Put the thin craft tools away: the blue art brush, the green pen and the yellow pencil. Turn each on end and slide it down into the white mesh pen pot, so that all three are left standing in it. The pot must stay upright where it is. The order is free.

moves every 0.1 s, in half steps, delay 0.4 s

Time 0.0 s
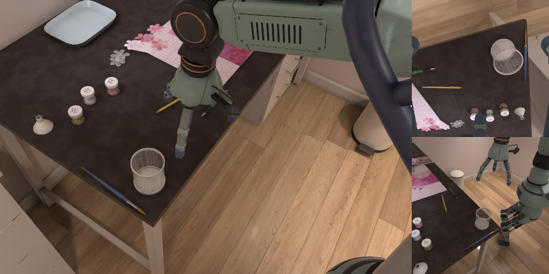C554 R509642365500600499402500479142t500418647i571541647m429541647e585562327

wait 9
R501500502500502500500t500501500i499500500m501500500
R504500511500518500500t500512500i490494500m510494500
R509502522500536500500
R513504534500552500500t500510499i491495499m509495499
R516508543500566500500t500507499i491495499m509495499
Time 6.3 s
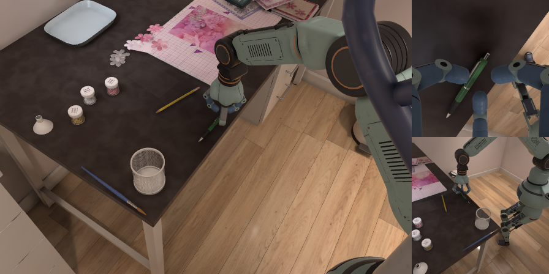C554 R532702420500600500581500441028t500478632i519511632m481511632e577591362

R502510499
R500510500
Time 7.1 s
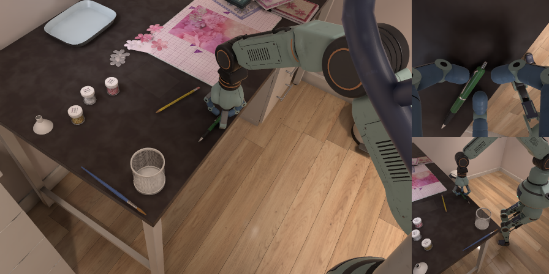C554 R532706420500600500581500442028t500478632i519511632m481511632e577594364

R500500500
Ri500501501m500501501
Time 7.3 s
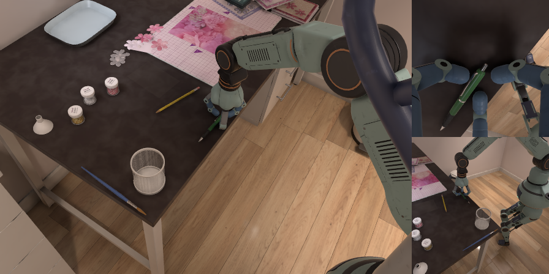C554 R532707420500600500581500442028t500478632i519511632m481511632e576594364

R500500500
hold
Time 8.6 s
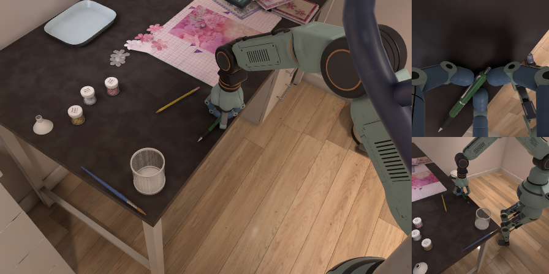C554 R533707420500600500581500442016t500484633i514508633m487508633e576594364

Ri494496496m505497497
R499492498500498500500t500506497i495496497m504497498
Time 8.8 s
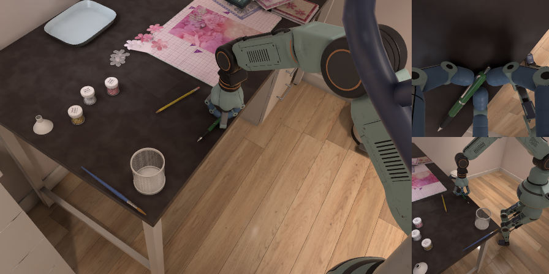C554 R533707420500600500581500442017t500482633i514508633m487508632e576594364

R498476494498496501500i496495498m502497499
R497456490494490502500
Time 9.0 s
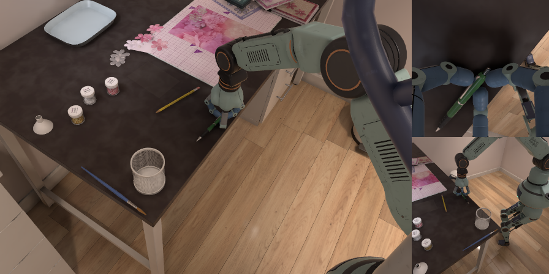C554 R533707420500600500581500442012t500484631i512507631m489507630e576594364

R494440483492482502500t500505498m502496498
R489426472487472506500
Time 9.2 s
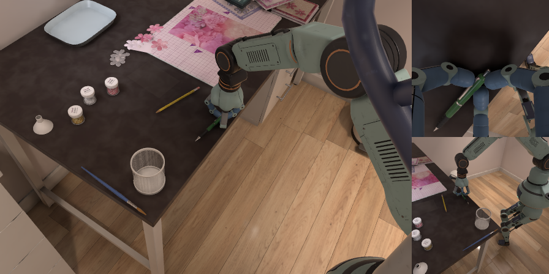C554 R533707420500600500582500442011t500484631i510508630m490507630e577594364

R481414460483458512500i497494497
R471412451479442519500
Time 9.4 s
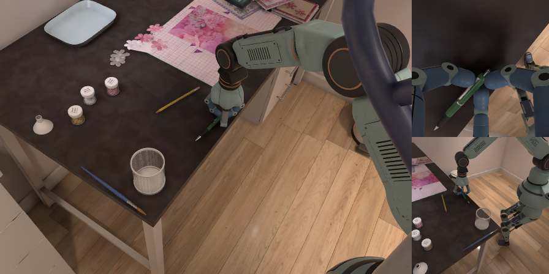C554 R532702419499600498584500445011t500484631i510508631m490507630e577592363

R460420444477432526500
R454432442477428533500
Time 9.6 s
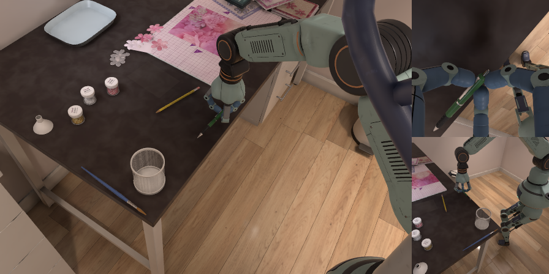C554 R531695416497600494589499454011t500484631i510507631m490507631e579588361

R450444445479428538500
R449454447483428544500
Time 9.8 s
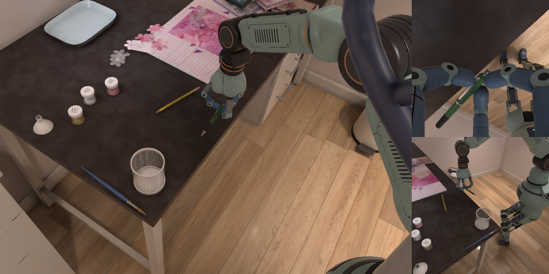C554 R528685411493599486596503473011t500484632i511507631m490506631e580584358

R450460451486430547500
R449464454487432551500t500506496i497494496m501496498
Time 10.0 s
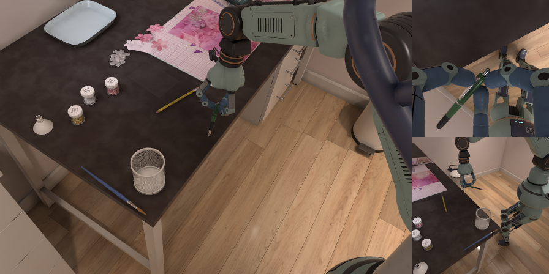C554 R522676402485595473598517505011t500484632i511507631m490506631e581583357

R450468457490436554500
R448468458493438557500
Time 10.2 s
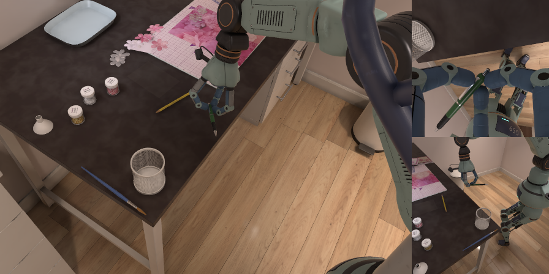C554 R516671396479590463590533529011t500484632i511507631m490506630e581583356

R449470460497440560500t500507497i497494497m502496499
R450472462500444563500
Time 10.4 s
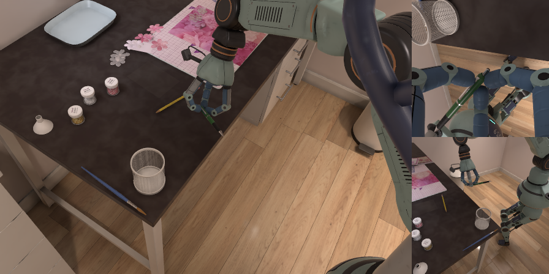C554 R512667392474586455578546543011t500484631i511507631m490506630e580584357

R451474466500448565500t500506498
R449474466502450571500
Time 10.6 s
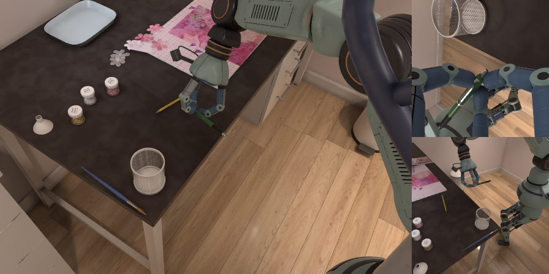C554 R507664388468579447555561557009t500485631i510506630m490506630e578585358

R451476467505454572500
R451478467507458573500
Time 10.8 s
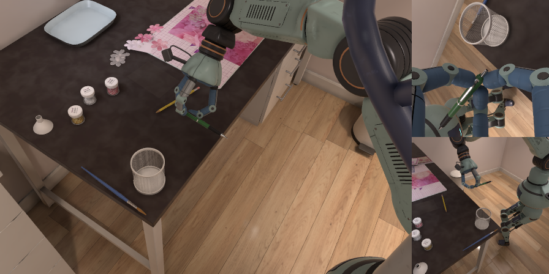C554 R501660383463571439526570566009t500485631i510506631m490506631e577587358

R451478467508462575500
R451482467510466577500
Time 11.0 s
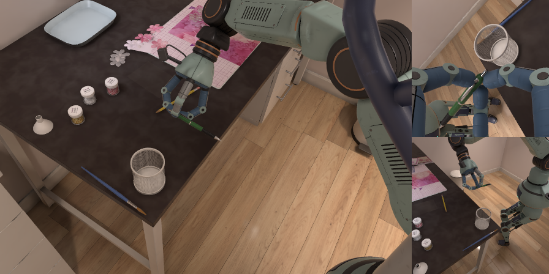C554 R495657379458561432495573568009t500485632i510505631m491506631e575590359

R454484469510472577500i497495497m501495498
R458488469509476573500
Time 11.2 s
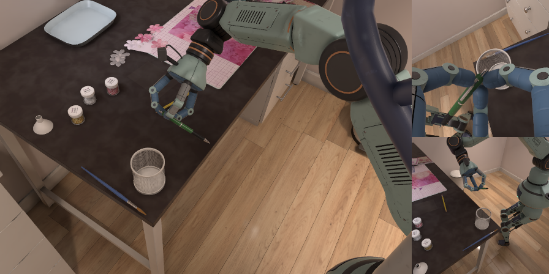C554 R490654376454551427465565567009t500485632i510505631m491506631e573593360

R461492471510482564500
R466494473508488550500
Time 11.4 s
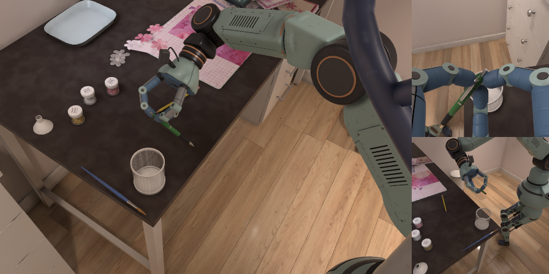C554 R485652372451540422440549563009t500485632i510505631m491506631e570596361

R474498477504492539500
R484500484502496525500
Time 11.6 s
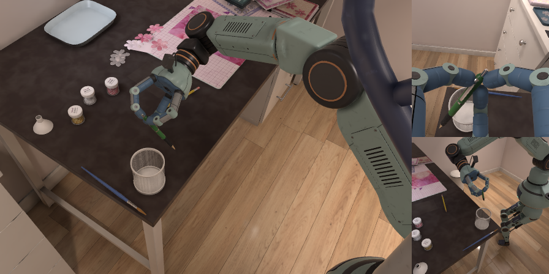C554 R480650368449529419423528558009t500485632i510506631m490505631e568599361

R494500494
R499500498501500502500
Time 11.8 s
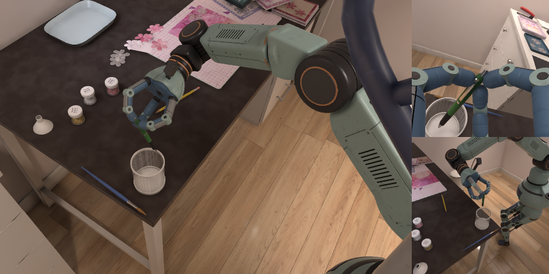C554 R476649365448521417417510554009t500485632i510506631m490505631e565601361

R500500500
hold
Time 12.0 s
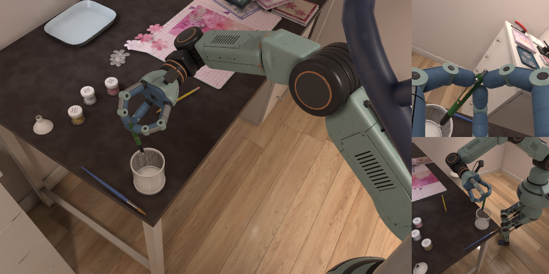C554 R474649363448516416415501553009t500485632i510506631m490505631e564603361

R500504506
R499510517
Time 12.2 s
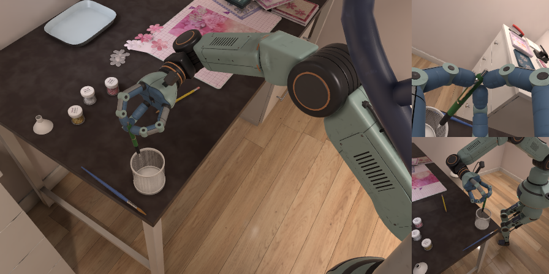C554 R474649363448516416415500553009t500485632i510506631m490505631e564603361

R499522523501502502500
R503544516
R506560506
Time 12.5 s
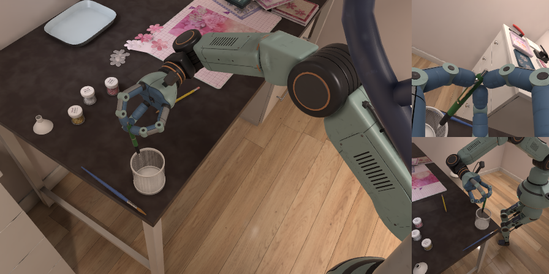C554 R474649364448516416415500553009t500485632i510506631m490505631e564603361

R508570504
R508570504t500506496i498495498m501495498
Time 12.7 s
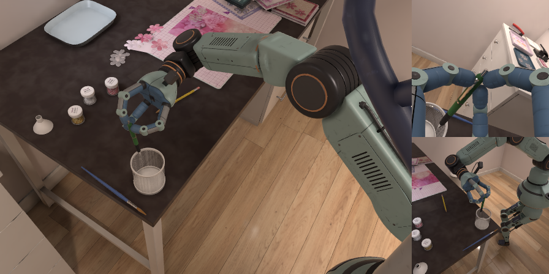C554 R474652367447516417416500554009t500485632i510506631m490505631e564606362

R508562504
R505550503
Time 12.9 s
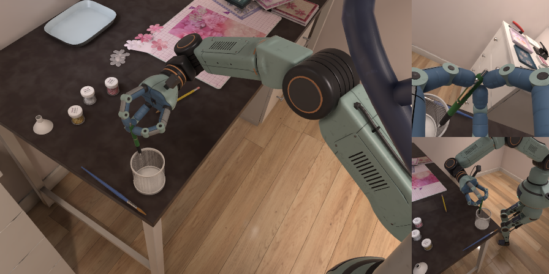C554 R475659367447516417416500554009t500485632i510506631m490505631e563609364

R503534503
R503522501
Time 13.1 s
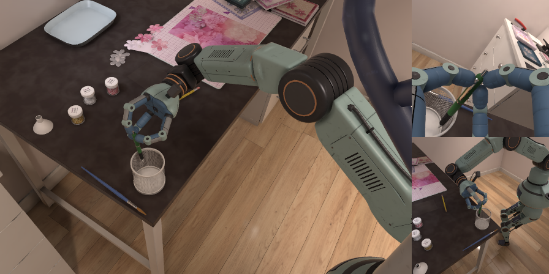C554 R475665367447516417416500554009t500485632i510506631m490505631e562614365

hold
hold
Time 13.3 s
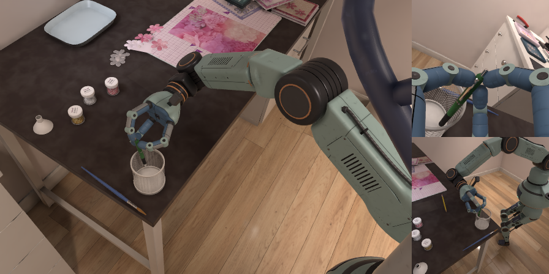C554 R476671368447516417416500554009t500485632i511506631m490505631e562617366

hold
Rt500504498i499497499m500497499
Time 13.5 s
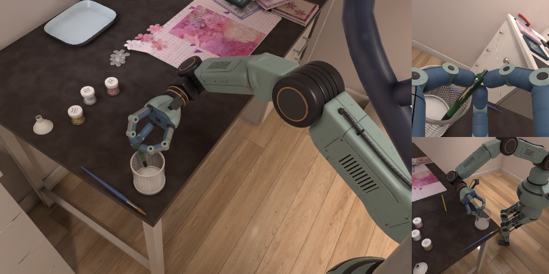C554 R476673368447516417416499554009t500485632i511506631m490505631e562619367

R500498500t500501500i500499500m500499500
Rt500498500i502501500m498501500
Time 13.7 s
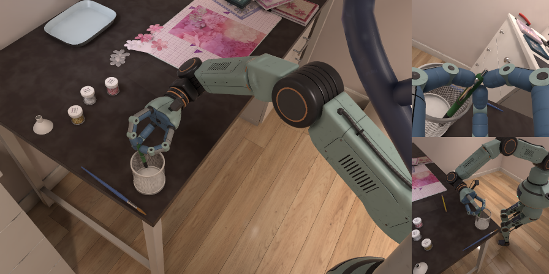C554 R476673368447516417416500554009t500485632i511506631m490505631e562619367

R501496502t500496500i504502500m496502500
R506490511503500497500t500495500i506503500m493504500
R511482522509502495500i506503500m494504501
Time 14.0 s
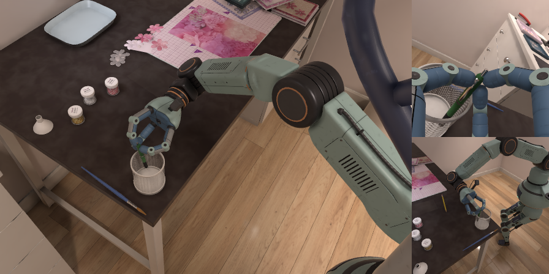C554 R476673368447516417416500554010t500485632i511506632m490506631e562618367

R517478539518504490500t500499500
R520478554526508483500i502501501
